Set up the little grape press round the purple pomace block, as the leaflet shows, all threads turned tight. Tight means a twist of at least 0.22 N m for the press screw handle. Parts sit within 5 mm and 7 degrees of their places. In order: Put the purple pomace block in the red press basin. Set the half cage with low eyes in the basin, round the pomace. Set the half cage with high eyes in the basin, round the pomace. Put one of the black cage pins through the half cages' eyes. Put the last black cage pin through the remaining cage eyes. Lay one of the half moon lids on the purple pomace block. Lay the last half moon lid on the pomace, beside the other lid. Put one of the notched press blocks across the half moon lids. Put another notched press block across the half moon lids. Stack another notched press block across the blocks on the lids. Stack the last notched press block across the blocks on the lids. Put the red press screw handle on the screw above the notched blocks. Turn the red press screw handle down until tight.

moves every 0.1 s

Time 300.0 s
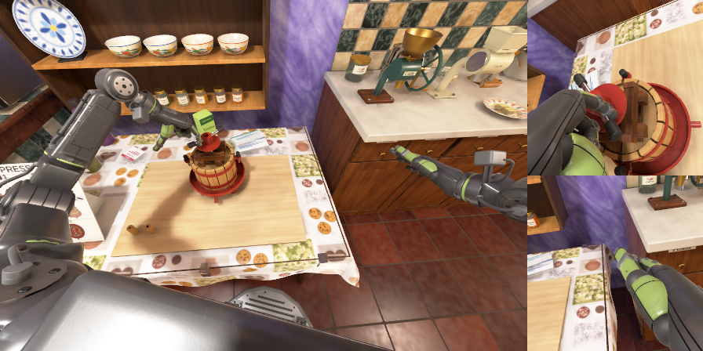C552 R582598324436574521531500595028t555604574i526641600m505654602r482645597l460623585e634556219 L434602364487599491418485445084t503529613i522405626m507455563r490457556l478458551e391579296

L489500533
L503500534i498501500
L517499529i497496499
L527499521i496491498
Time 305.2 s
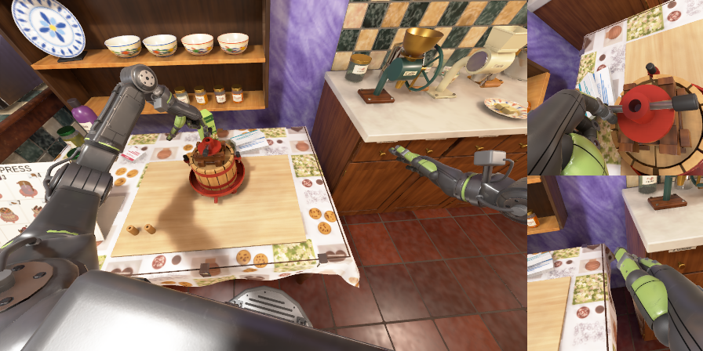C552 R582598324436574521531500595028t555604574i526641600m505654602r482645597l460623585e634556219 L440607380487599490418484445082t503529613i518409626m507455563r489457556l478458551e404581307

L522499496i502490498
L514499494i505493498
L506500496i505495498
Li505499499
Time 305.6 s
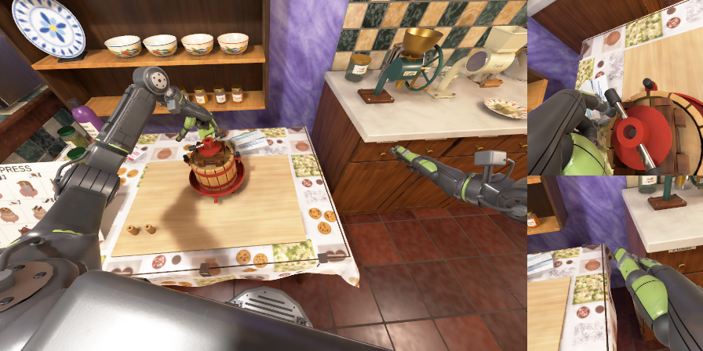C552 R582598324436574521531500595028t555604574i526641600m505654602r482645597l460623585e634556219 L446607379487599491418484445087t503529613i521400624m507455563r489457556l478458551e406582308

L500499499i504503501
Li503505502
Li500504502
L499499497i496504501
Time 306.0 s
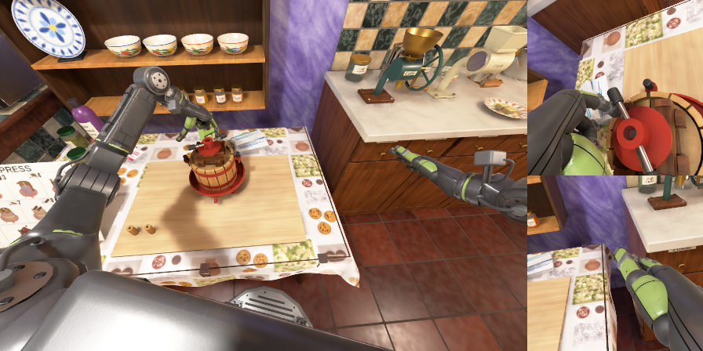C552 R582598324436574521531500595028t555604574i526641600m505654602r482645597l460623585e634556219 L447607379487599491418484445085t503529613i525404626m507455563r489457556l478458551e406582308

L499499495i496501500
L499499494
L500499494
L502499494i500499500
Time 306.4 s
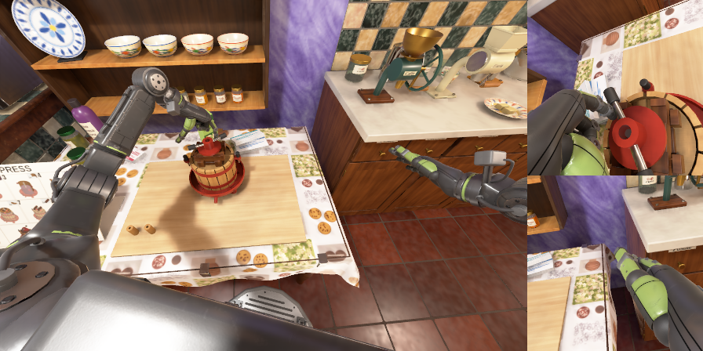C552 R582598324436574521531500595028t555604574i526641600m505654602r482645597l460623585e634556219 L446607377487599491418484445085t503529613i520405626m507455563r489457556l478458551e405583307

L504499494i501499500
L504499494i502499500
L503499494
L502499494i502499499
